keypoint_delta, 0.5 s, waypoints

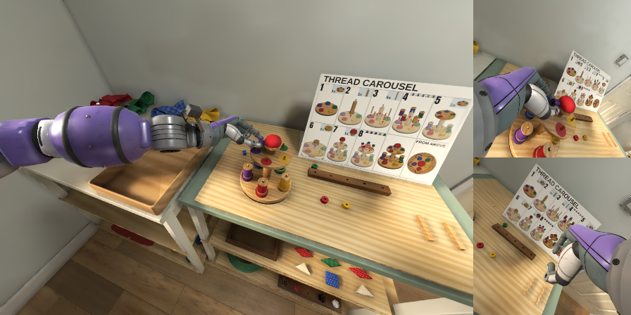R 466 204 199, 0 100 0, 17 0 99, 12, tips 17 28 106, 18 66 108, 6 43 74, -10 40 66. L 58 259 343, 90 40 -18, -20 0 -98, 7, tips 15 -32 124, 16 -62 125, 6 -44 65, -10 -42 57. Base. Head 20 43. Camera 435, 0 68 73, 100 0 0

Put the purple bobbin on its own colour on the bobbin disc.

R500500500499500496501500504t500500500i499500500m500500500r500500500 L521455489446581522442581509t500493498i501507498m500500500r500500500 B500500500
